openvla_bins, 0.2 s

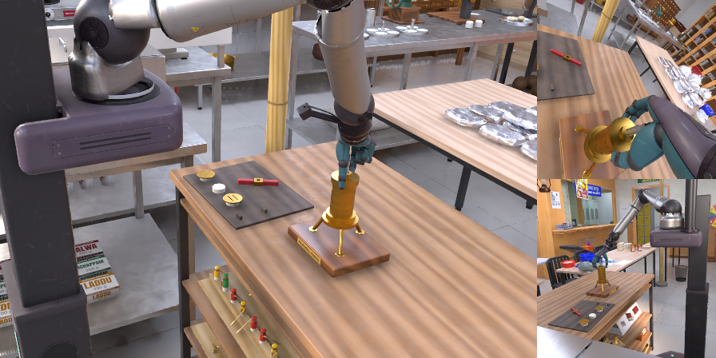R 172 -7 1261, -5 89 46, 30 -42 86, 56, tips 14 9 125, 23 80 125, 6 81 125, -10 43 56, -22 41 51. Base. Camera 750, 5 -89 -45

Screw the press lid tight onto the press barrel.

128 128 128 128 119 123 153 126 117 128 128 134 128 128 134 129 128 128 128 128 128 128 128 128 128
